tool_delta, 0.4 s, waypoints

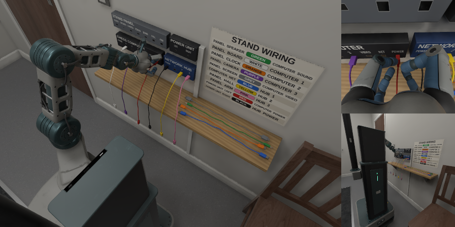R -91 768 904, 47 62 63, 31 55 -77, 21, tips 0 -14 157, 21 0 125, 0 26 157, -26 0 157. Base. Camera 1693, 0 80 61, 100 0 0

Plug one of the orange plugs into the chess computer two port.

R500501493500500500501t500500500i500500500m500500500r500500500 B500500500
